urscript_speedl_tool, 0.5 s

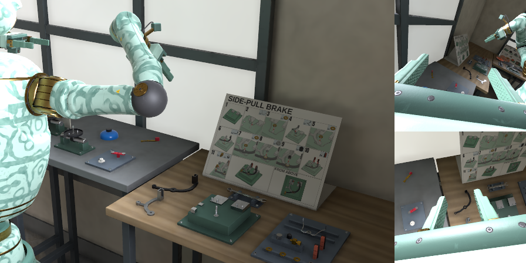R -99 448 1556, 48 79 39, 79 -20 -57, 50. L -569 423 1867, 98 7 -20, -19 -12 -97, 110. Base. Camera 1647, 1 37 93, 100 -2 0

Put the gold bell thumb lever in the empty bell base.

speedl(in_tool([0.032, -0.092, 0.104, 0.09, -0.17, -0.68]), a=5) # right
rq_move(139) # right
speedl(in_tool([0.000, -0.001, 0.000, 0.00, 0.00, 0.00]), a=5) # left
rq_move(0) # left
set_base([0.000, 0.000, 0.000])
